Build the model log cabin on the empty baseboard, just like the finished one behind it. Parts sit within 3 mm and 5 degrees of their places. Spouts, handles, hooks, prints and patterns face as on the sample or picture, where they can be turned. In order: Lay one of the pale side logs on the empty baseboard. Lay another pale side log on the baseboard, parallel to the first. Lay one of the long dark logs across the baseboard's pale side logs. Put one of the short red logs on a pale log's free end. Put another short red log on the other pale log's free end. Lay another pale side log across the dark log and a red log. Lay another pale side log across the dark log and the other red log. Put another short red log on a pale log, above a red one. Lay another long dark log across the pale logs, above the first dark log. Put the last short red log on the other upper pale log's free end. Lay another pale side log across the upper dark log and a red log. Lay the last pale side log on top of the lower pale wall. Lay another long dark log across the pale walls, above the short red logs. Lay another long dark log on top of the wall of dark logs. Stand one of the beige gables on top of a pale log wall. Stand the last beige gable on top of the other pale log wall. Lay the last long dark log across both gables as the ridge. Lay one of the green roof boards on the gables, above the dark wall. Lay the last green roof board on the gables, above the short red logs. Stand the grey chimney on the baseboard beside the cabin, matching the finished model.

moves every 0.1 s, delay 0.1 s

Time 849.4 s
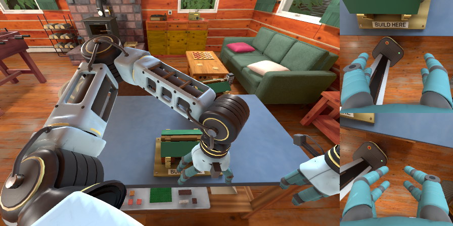C542 R582599283500600500598500520031t519476631i519524631m481524631r481476631e613561215 L523600294500600500600500502112t518565631i519434631m481435631r481565631e460536336 E540542

done
